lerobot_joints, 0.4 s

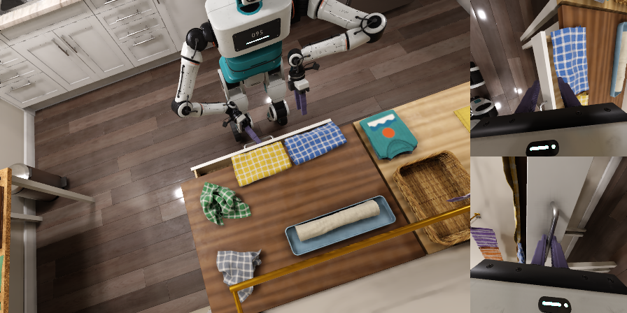R joints 40 38 -121 100 -64 -76 39, 412 -112 713, 92 33 -19, -19 -4 -98, 12. L joints 93 37 -110 140 48 -85 18, 388 126 870, 50 0 -87, 87 0 50, 48. Torso joints 341. Base. Camera 939 -232 1976, -37 -2 -93, 30 94 -14
{"right_j1.pos": 40.3, "right_j2.pos": 38.0, "right_j3.pos": -121.4, "right_j4.pos": 100.1, "right_j5.pos": -63.9, "right_j6.pos": -76.1, "right_j7.pos": 38.6, "right_grip.pos": 10, "left_j1.pos": 92.7, "left_j2.pos": 37.1, "left_j3.pos": -110.2, "left_j4.pos": 139.6, "left_j5.pos": 47.9, "left_j6.pos": -84.9, "left_j7.pos": 18.5, "left_grip.pos": 38, "t1.pos": 340.7, "forward.pos": 0.0, "left.pos": 0.0, "turn_left.pos": 0.0}

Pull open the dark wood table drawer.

{"right_j1.pos": 40.1, "right_j2.pos": 38.6, "right_j3.pos": -122.2, "right_j4.pos": 101.5, "right_j5.pos": -63.8, "right_j6.pos": -76.5, "right_j7.pos": 36.3, "right_grip.pos": 0, "left_j1.pos": 92.7, "left_j2.pos": 37.0, "left_j3.pos": -110.2, "left_j4.pos": 139.9, "left_j5.pos": 47.8, "left_j6.pos": -85.1, "left_j7.pos": 18.7, "left_grip.pos": 38, "t1.pos": 340.8, "forward.pos": -48.9, "left.pos": 0.0, "turn_left.pos": 0.0}
